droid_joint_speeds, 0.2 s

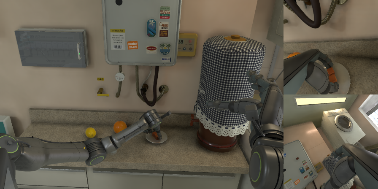R joints 74 29 92 73 -61 62, 711 -59 605, -2 99 -15, 91 8 40, 114, tips 18 -13 147, 25 124 148, 5 125 149, -15 125 145, -33 123 122. L joints 47 30 68 -12 -99 95, 809 559 31, 37 5 -93, 13 -99 0, 57, tips 18 -18 148, 28 -93 149, 8 -93 149, -12 -48 78, -26 -47 71. Torso joints 682. Camera 305 -470 854, 33 83 -44, 93 -36 1

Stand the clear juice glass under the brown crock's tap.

[0.00, 0.00, 0.00, 0.00, 0.00, 0.00, 0.00, 0.000, 0.000, 0.000, 0.000, 0.000, 0.000, 0.000, 0.000, 0.000, 0.000, 0.000, 0.000, 0.000, 0.000, 0.000, 0.01, 0.00, -0.02, -0.01, 0.00, 0.02, 0.56, 0.000, 0.006, 0.000, 0.000, 0.000, 0.000, 0.000, 0.000, 0.000, 0.000, 0.000, 0.000, 0.000, 0.000, 0.000, 0.000]
